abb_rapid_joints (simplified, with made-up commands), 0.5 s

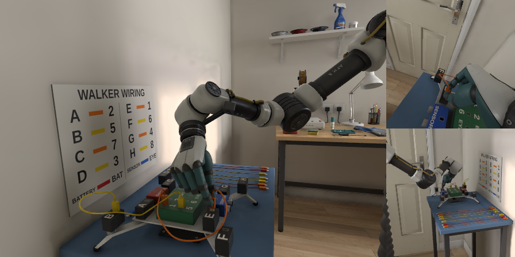R joints 31 38 73 74 -80 -27, 539 -383 105, -6 38 -92, 91 41 10, 0, tips 17 38 124, 16 56 125, 7 45 63, -10 43 56, -22 42 51. Torso joints 370. Base. Camera 858 -81 324, -67 -72 -16, -73 68 -4
MoveAbsJ [31.1,38.3,72.8,73.8,-79.5,-27.1], v10, fine, tool0;
g_MoveTo 0.0;
Set_thumb [17.0,38.2,124.3];
Set_index [16.3,55.9,125.4];
Set_middle [6.7,44.7,63.2];
Set_ring [-10.0,43.1,56.2];
Set_little [-21.8,41.7,51.2];
Set_torso [369.7];
Set_base [0.0,0.0,0.0];

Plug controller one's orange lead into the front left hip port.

MoveAbsJ [30.1,39.1,72.3,76.6,-77.7,-29.6], v30, fine, tool0;
g_MoveTo 0.3;
Set_thumb [20.0,71.2,107.3];
Set_index [23.3,22.9,106.3];
Set_middle [6.7,44.7,63.0];
Set_ring [-10.2,43.0,55.9];
Set_little [-21.1,40.8,51.9];
Set_base [-0.1,0.0,0.0];
